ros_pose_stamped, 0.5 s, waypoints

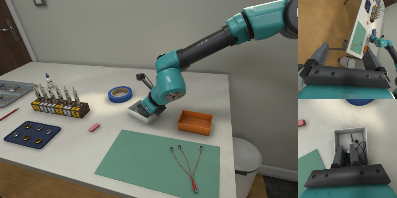R 892 -142 812, 64 -11 -76, -18 -98 0, 17. L 454 312 1029, 79 -15 -60, 28 -78 56, 94. Camera 599 346 1236, 40 -74 -55, -90 -43 -8
right_pose: {position: {x: 0.8918, y: -0.1423, z: 0.8119}, orientation: {x: 0.934, y: -0.084, z: 0.347, w: 0.030}}
right_gripper: {position: 0.0166}
left_pose: {position: {x: 0.4536, y: 0.3123, z: 1.0290}, orientation: {x: 0.856, y: 0.259, z: 0.397, w: 0.208}}
left_gripper: {position: 0.0940}

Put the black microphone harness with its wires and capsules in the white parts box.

right_pose: {position: {x: 0.8833, y: -0.1419, z: 0.8742}, orientation: {x: 0.934, y: -0.084, z: 0.347, w: 0.030}}
right_gripper: {position: 0.0466}
